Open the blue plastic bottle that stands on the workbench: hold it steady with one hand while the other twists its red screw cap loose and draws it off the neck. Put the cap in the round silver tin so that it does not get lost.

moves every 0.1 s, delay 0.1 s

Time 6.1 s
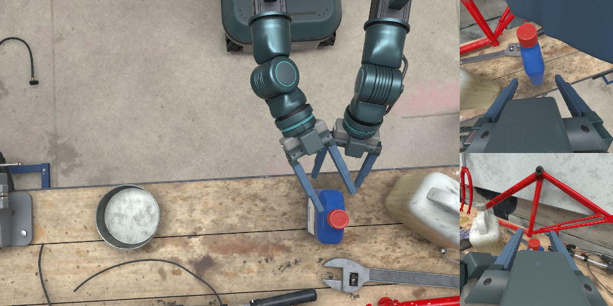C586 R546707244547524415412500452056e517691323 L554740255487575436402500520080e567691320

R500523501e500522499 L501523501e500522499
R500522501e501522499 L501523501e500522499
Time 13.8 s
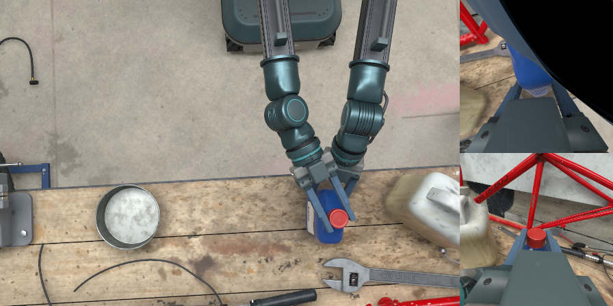C586 R553727232545520413411500454038e523714312 L552760243486573433402500521057e566714309

R501498501500498500500
R501498502500494500500
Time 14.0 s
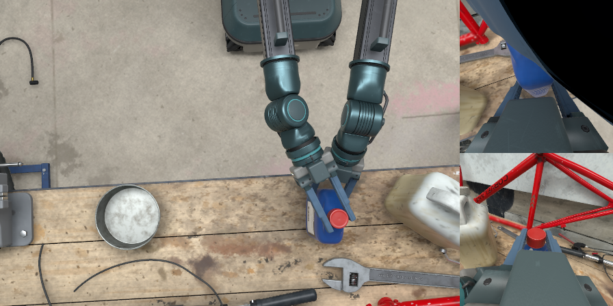C586 R553727232545520413411500454038e523714312 L552760243486573433402500521057e566714309

R502498502500487500500
R503498502500478500500
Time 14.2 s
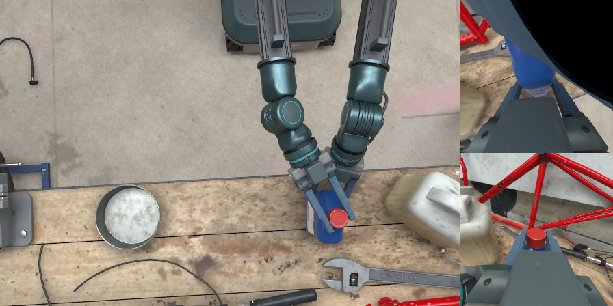C586 R553727232550520416414500448038e522714311 L552760243486573433402500521057e566714309

R504498503500473500500
R503498503500472500500
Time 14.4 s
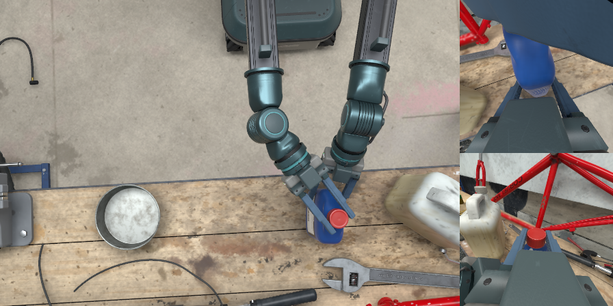C586 R554727233565520427425500434038e515714306 L552760243486573434402500521057e566714309

R503498504500471501500
R503498504500471501500
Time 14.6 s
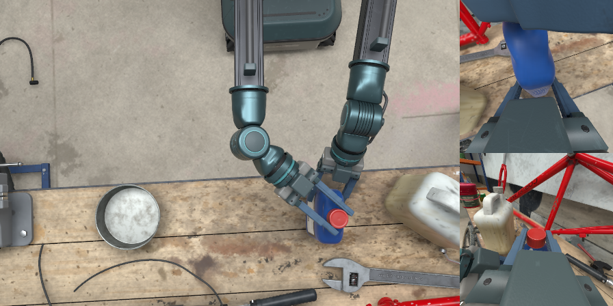C586 R554727233579520442440500420038e508714297 L552760243486573434402500521057e566714309

R503498504500471501500 L500498500
R503499504500472501500
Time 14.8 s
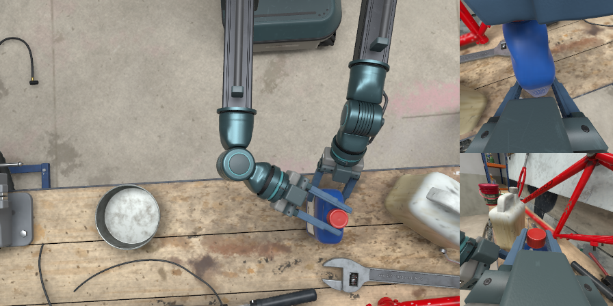C586 R555727234589520460459500409038e502714287 L552760243486573434402500521057e566714309

R502499503500476500500
R501499503499483500500
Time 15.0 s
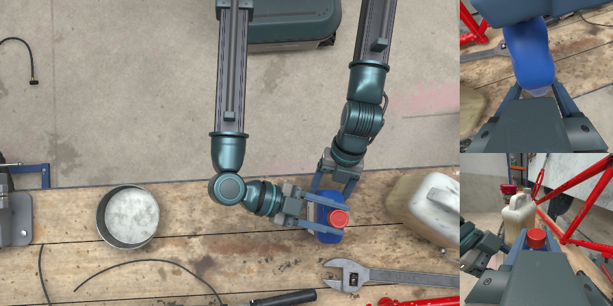C586 R555727235595521478478500402038e499714276 L552760243486574434402500521057e566714309

R501499502499491500500
R501499501500496500500
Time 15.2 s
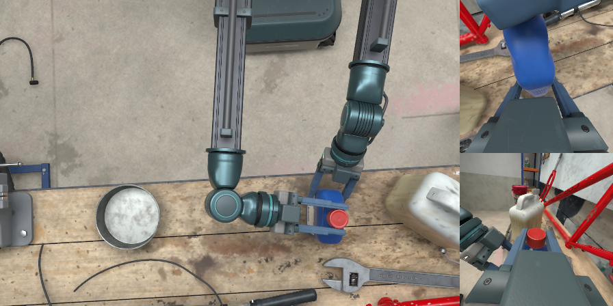C586 R555727235597520489488500401038e497714268 L552760242486574434402500521057e566714309

hold
hold
